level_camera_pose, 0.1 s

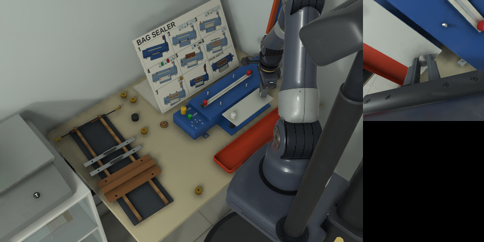R 300 1107 1076, 0 100 0, -7 0 100, 16. Base. Camera 1185, 0 76 65, 100 0 0
R575777519500600500493500600016 B500500500

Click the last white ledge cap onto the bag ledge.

R575776519500600500493500600000
